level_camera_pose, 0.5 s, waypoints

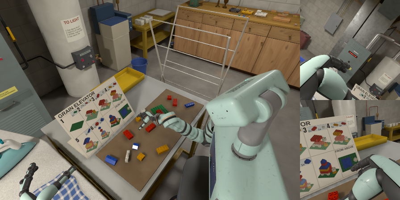R -74 753 638, -78 61 -13, -17 0 99, 54, tips 12 -6 104, 12 85 105, 5 36 62. L -240 397 192, 7 13 99, 100 -3 -7, 81, tips 13 10 103, 18 -89 104, 3 -89 105. Base. Camera 893, -1 68 74, 100 1 0
R482688409422561487483500599054t500500500i500500500m500500500 L440599298507513599600497493081t500500500i500500500m500500500 B500500500

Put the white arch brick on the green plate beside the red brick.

R477703376422563504505499600055m500501499
